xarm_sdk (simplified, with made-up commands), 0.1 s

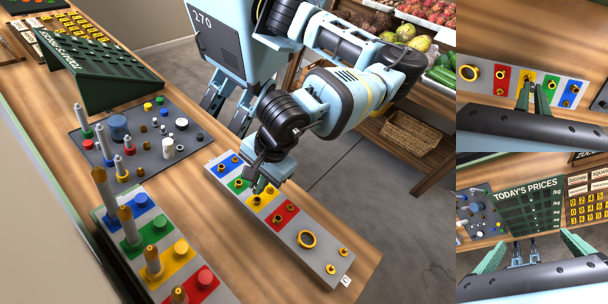R 438 -193 374, 0 0 -100, 0 -100 0, 110. L 412 515 94, 0 -1 -100, 0 -100 1, 11. Base. Camera 739 676 575, -53 -43 -73, -72 68 12
right.set_servo_cartesian([438.3, -193.0, 373.9, -179.8, -0.2, 0.0])
right.set_gripper_position(850)
left.set_servo_cartesian([412.3, 514.7, 94.2, 179.6, -0.1, -0.2])
left.set_gripper_position(85)
base.move(0.0, 0.0, 0.0)

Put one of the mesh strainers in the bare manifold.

right.set_servo_cartesian([438.3, -192.9, 373.9, -179.9, -0.2, 0.0])
left.set_servo_cartesian([408.7, 562.8, 93.3, 179.9, -0.1, -0.2])
left.set_gripper_position(74)
base.move(-0.2, 0.1, 0.0)
